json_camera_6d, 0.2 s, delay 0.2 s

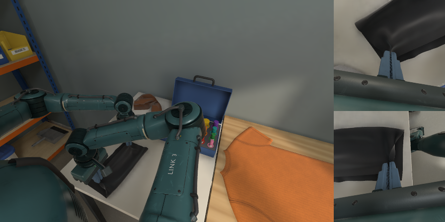R -250 244 589, -4 76 65, -34 60 -72, 3. L -170 139 722, -6 81 59, -92 18 -35, 2. Base. Camera 605, 5 -77 -64
{"right": {"position": [-0.250, 0.244, 0.589], "rotation": [0.941, 0.247, -0.231, -0.336, 0.604, -0.722], "gripper": 0.003}, "left": {"position": [-0.170, 0.139, 0.722], "rotation": [0.386, 0.561, -0.732, -0.920, 0.182, -0.346], "gripper": 0.002}, "base": [0.000, 0.000, 0.000]}

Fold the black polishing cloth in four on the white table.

{"right": {"position": [-0.266, 0.246, 0.596], "rotation": [0.944, 0.240, -0.226, -0.327, 0.592, -0.737], "gripper": 0.003}, "left": {"position": [-0.173, 0.142, 0.725], "rotation": [0.341, 0.572, -0.746, -0.939, 0.173, -0.297], "gripper": 0.003}, "base": [0.000, 0.000, 0.000]}
